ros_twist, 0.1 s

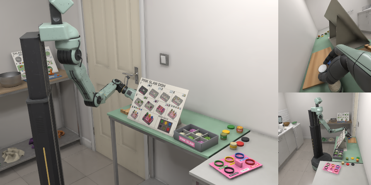R 588 380 43, 82 15 -55, 18 -98 1, 23, tips 19 27 149, 20 84 150, 8 54 76, -13 52 68. Base. Camera 219 -1857 891, 13 93 -33, 99 -15 -4

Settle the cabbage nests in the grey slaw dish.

twist: {linear: {x: 0.000, y: 0.002, z: 0.027}, angular: {x: 0.00, y: 0.00, z: 0.00}}
gripper: {position: 0.031}
thumb: {thumb_x: 0.000, thumb_y: 0.000, thumb_z: 0.000}
index: {index_x: 0.000, index_y: 0.000, index_z: 0.000}
middle: {middle_x: 0.000, middle_y: -0.010, middle_z: 0.041}
ring: {ring_x: 0.000, ring_y: -0.005, ring_z: 0.026}
cmd_vel: {linear: {x: 0.000, y: 0.000}, angular: {z: 0.00}}
